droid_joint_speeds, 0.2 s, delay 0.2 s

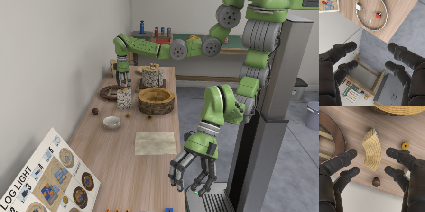R joints 9 24 43 34 135 127 16, 619 -282 152, 0 0 -100, -35 94 0, 47, tips 18 -32 146, 18 32 147, -18 31 147, -18 -31 147. L joints 53 -10 56 80 146 109 108, 406 620 252, 36 46 -81, -87 -14 -47, 51, tips 18 33 147, 18 -33 147, -18 -33 147, -18 33 147. Torso joints 828. Base. Camera 540 1124 779, -8 -87 -48, -100 8 3

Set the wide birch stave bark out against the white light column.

[0.00, 0.06, -0.23, 0.00, 0.13, -0.23, 0.14, 0.63, 0.000, -0.005, 0.002, 0.000, 0.008, 0.002, 0.000, 0.008, 0.002, 0.000, -0.007, 0.002, 0.00, 0.00, 0.00, 0.00, 0.00, 0.00, 0.00, 0.60, 0.000, 0.000, 0.000, 0.000, 0.000, 0.000, 0.000, 0.000, 0.000, 0.000, 0.000, 0.000, 0.000, 0.000, 0.000, 0.00]
